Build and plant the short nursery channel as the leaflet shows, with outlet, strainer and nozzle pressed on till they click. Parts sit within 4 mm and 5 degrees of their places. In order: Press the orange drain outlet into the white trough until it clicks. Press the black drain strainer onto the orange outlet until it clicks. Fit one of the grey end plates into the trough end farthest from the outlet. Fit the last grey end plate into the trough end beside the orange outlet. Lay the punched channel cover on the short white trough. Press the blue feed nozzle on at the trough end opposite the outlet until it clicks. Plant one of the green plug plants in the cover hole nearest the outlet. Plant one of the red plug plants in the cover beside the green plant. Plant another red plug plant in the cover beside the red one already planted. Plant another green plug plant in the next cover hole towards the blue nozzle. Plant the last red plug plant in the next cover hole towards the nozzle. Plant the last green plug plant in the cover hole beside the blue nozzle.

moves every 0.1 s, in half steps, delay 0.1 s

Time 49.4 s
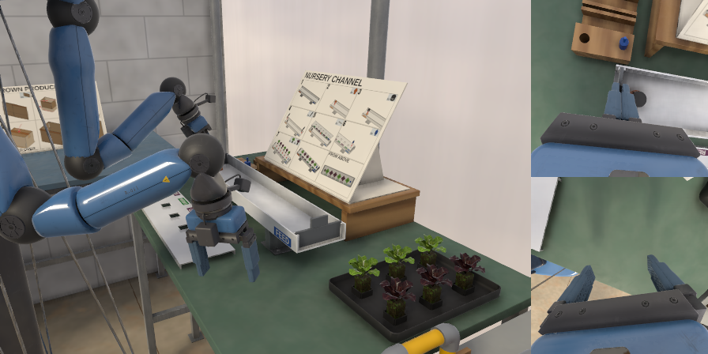C519 R484605419514599506592489461094e400572415 L462590575544587523546500411005e384578515

L500502500500500500500
hold
hold
hold
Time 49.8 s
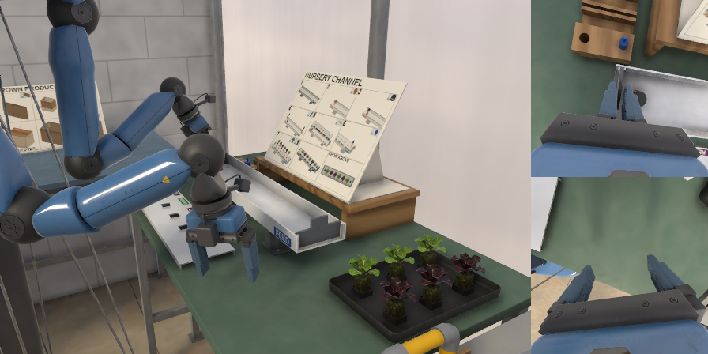C519 R484605419514599506592490461094e400572415 L462590575545587523546500411026e384578515

L500490500
L500472500
L499456504502502498500
L496442515503508495500
